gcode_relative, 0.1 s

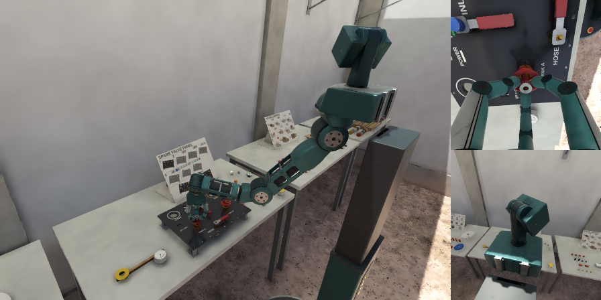R 494 280 128, -1 0 -100, -84 54 1, 24, tips 0 -20 152, 17 10 152, -17 10 152. Base. Camera -239 830 899, 65 -64 -42, -69 -72 4

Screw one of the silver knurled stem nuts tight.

G91 G1 X0.0 Y0.0 Z0.0 A0.0 B0.3 C12.1 S25.6
